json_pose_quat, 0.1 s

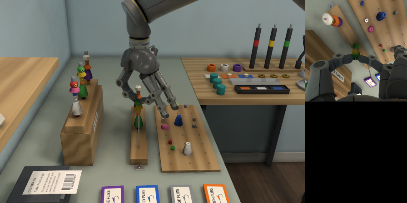R 652 49 116, 0 0 -100, -97 25 0, 13, tips 0 -21 158, 30 111 168, 0 15 160, -30 111 167. Camera 370 827 538, 26 -85 -45, -95 -30 2
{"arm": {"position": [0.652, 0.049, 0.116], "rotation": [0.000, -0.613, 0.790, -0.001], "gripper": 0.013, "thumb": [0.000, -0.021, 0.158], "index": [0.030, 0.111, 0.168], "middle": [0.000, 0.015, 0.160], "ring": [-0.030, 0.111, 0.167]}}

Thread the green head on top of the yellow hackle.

{"arm": {"rotation": [0.000, -0.612, 0.791, -0.001], "gripper": 0.015, "thumb": [0.000, -0.023, 0.158], "middle": [0.000, 0.017, 0.160], "ring": [-0.030, 0.111, 0.168]}}
